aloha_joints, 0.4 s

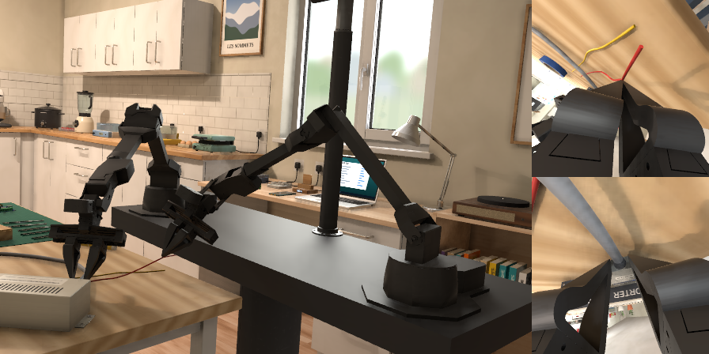R joints 44 49 65 3 32 -6, 521 -9 35, 38 41 -83, -74 67 0, 21. L joints 78 45 75 -53 60 133, 310 -36 56, 71 -2 -70, -31 89 -34, 0. Camera 919 977 379, -66 -74 -11, -75 66 6
[1.365, 0.783, 1.317, -0.923, 1.050, 2.324, 0.00, 0.776, 0.862, 1.141, 0.059, 0.550, -0.097, 0.32]

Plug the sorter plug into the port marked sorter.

[1.365, 0.783, 1.317, -0.923, 1.050, 2.324, 0.01, 0.771, 0.888, 1.097, 0.059, 0.561, -0.093, 0.16]
